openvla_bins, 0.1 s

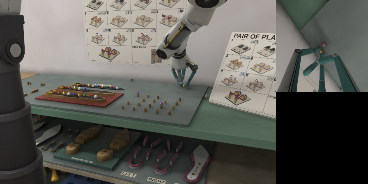R 215 -30 1218, 23 62 75, -95 31 4, 33, tips 0 -12 200, -38 -22 123, -11 7 200. Base. Camera 361, -3 -95 -30

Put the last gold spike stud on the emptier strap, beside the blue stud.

124 126 126 127 132 145 26 128 128 128 128 128 128 128 128 128 128 128 128
